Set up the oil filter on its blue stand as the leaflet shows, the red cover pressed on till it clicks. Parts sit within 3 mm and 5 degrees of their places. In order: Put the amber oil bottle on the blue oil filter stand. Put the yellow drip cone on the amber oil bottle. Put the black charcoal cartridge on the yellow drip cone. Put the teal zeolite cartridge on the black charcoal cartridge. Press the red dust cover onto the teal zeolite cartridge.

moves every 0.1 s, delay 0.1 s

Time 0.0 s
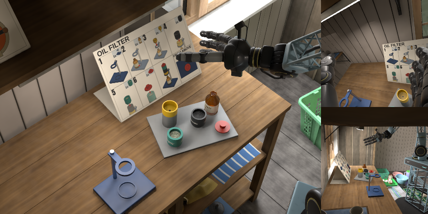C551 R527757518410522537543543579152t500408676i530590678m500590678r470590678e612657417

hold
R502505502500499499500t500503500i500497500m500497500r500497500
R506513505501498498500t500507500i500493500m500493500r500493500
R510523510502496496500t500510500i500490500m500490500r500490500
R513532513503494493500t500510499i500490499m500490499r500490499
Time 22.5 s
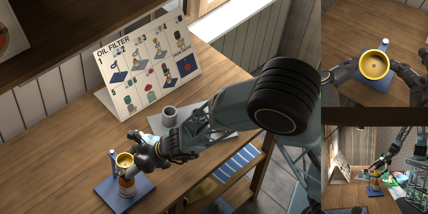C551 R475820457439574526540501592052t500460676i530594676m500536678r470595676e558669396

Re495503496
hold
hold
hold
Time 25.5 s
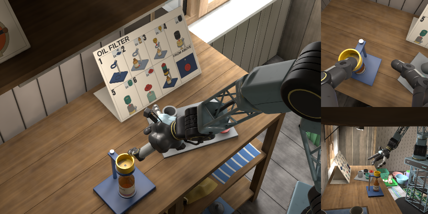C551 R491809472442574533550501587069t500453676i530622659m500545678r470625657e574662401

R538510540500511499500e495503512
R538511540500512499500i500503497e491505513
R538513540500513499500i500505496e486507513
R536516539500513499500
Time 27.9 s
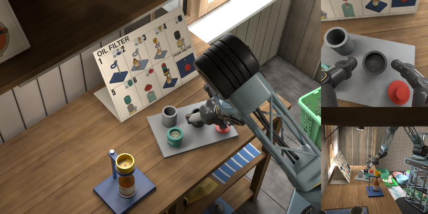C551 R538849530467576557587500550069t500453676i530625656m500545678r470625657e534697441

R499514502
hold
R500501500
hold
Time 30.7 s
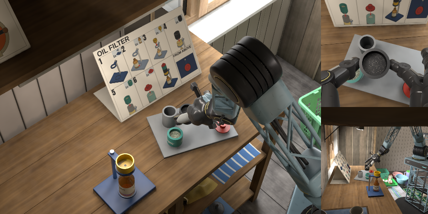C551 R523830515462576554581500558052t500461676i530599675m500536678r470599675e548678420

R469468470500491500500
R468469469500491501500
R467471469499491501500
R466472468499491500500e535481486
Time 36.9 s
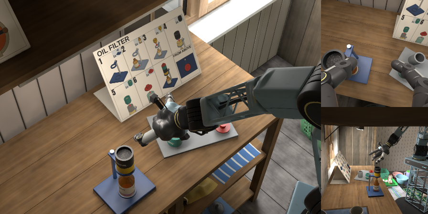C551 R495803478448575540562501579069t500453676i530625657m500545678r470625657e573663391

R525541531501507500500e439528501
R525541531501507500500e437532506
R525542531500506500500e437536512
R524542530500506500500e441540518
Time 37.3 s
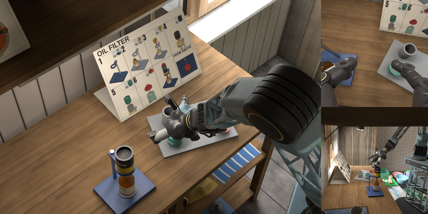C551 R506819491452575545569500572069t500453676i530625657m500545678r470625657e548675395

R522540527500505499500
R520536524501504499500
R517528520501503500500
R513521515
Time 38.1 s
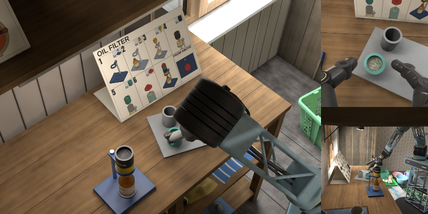C551 R517840505456575549574500567069t500453676i530625657m500545678r470625657e526694407

R500501501
R499508501499500500500
R499518502499501500500
R498526504
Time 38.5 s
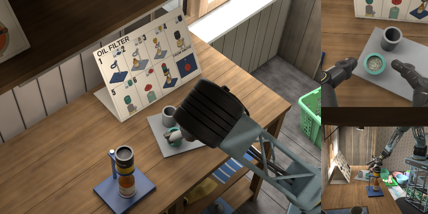C551 R517842505456575548574500567069t500453676i530625657m500545678r470625657e523698408

R496529504
R497525504
R498519503
R499509501
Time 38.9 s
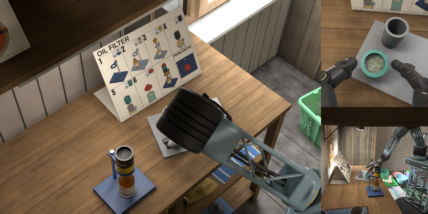C551 R516852507456576549575501567069t500453676i530625657m500545678r470625657e516707411

R500503500
hold
hold
Rt500502500m500498500
Rt500505500m500495500
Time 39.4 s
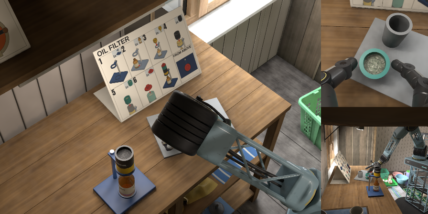C551 R516854507456576549575500567069t500453676i530625657m500545678r470625657e514710412

Rt500509500m500492500
Rt500511500m500490500
Rt500502500i500499501m500496500r500499501
Rt500505499i500495504m500491498r500495504
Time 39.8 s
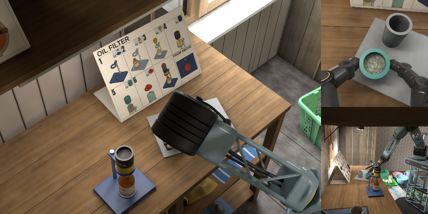C551 R516854507456575549575500567054t500460676i530624657m500538678r470625657e515710412

Rt500508498i500493506m500485496r500493506
Rt500510498i500492506m500484496r500492506
Rt500512498i500492506m500484497r500492506
Ri500492506r500492506
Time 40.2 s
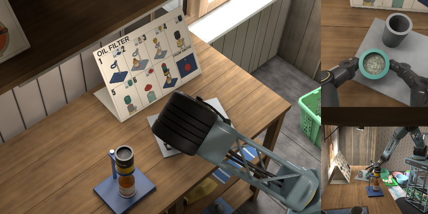C551 R516854507456576549575501567052t500460676i530617663m500536677r470617663e514710412

Ri500492505r500492505
Ri500492505r500492505
Ri500492505r500492505
R500498500i500492505m500483496r500492505
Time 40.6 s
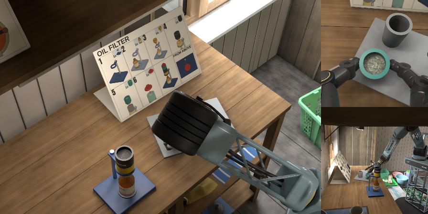C551 R516854507456576549575501567052t500461676i530607670m500537678r470607670e514710412

R500492500i500492504r500492505
R499483499i500492504r500493504
R494473494500499499500
R488465489
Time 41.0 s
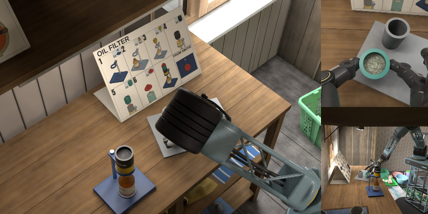C551 R515850507456576549575500567052t500461676i530597675m500537678r470598675e517706411

R482458485500497500500e539453480
R479453482500495500500
R477452480500493500500e547455476
R476452479500492500500e540466468
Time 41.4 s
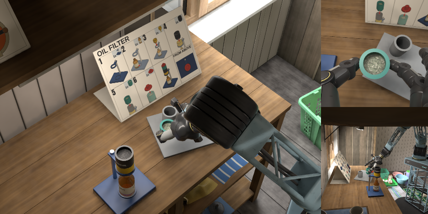C551 R508832500454576546571500571052t500461676i530595676m500536678r470597676e531688402

R475453479500492500500e534474465
R474453479500492500500e533478465
R475454479500492500500e531482468
R475456479500491500500e535481477
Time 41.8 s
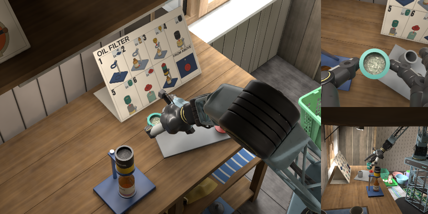C551 R496810490449576540561500579052t500461676i530595676m500536678r470597676e550674385

R474457478500491500500e545476492
R473459476500492500500e552473503
R471465472500493500500e545479505
R470475468500494500500e530487500
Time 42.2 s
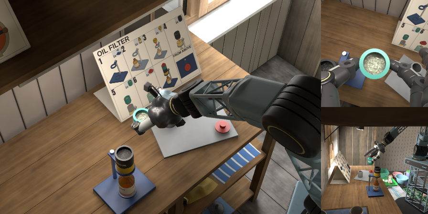C551 R486795482445576535553499585052t500461676i530595676m500536678r470597676e565667383

R471488467500495500500e513496494
R473498468e501501490
R478503472499498501500e495504489
R483503479e495503491
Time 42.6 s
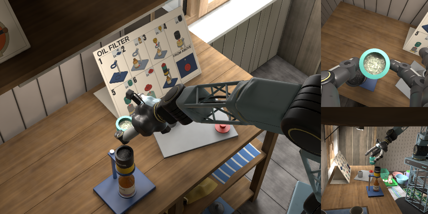C551 R474792467443576531548499588052t500461676i530595676m500536678r470597676e571664380

R491501488
hold
hold
hold
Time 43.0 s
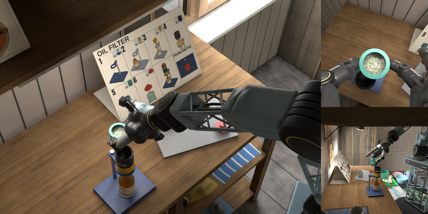C551 R471792464443576531547500588052t500461676i530595676m500536678r470597676e571665378

R504501493
R507502486
R509502481
R508503482
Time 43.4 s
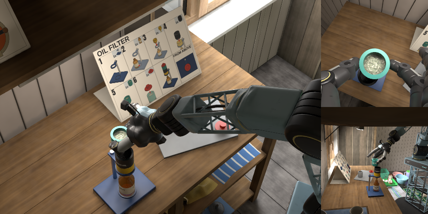C551 R473792460442576531547500588052t500461676i530595676m500536678r470597676e575663378

R506507488
R503509493
R501509498
R500507500
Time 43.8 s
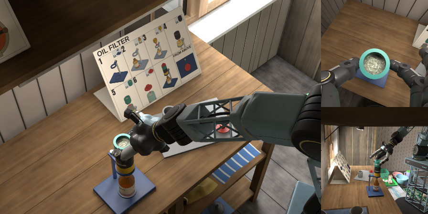C551 R475796456442576531547500588052t500461676i530595676m500536678r470597676e574664375

R501506501
R500506500
R500506500
R500505500
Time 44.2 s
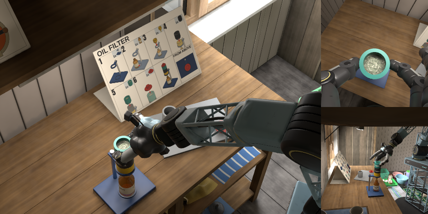C551 R475798456442576531547500588052t500461676i530595676m500536678r470597676e570666372

hold
hold
hold
hold
Rt500505499m500492499
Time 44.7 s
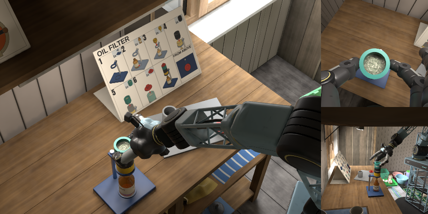C551 R475799456442576531547500588053t500460676i530595676m500537678r470597676e569667372

Rt500499500m500499500
Rm500501500
R500501500
Rt500499500m500501500
hold
Rt500495500m500504500
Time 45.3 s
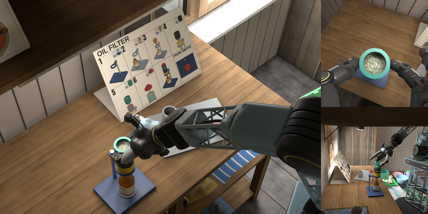C551 R475799456442576531547500588056t500459676i530595676m500539678r470597676e569667371

Rt500495500m500504500
Ri500505497m500503500r500505497
Rt500499500i500516491r500515491
Ri500517490r500520487
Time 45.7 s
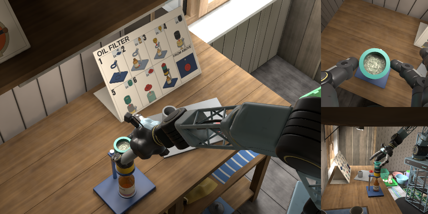C551 R475799456442576531547500588064t500455676i530598674m500542678r470599674e568667371

Ri500516490r500516489
Ri500513491r500513490
Ri500510492r500509493
Ri500507494r500506495
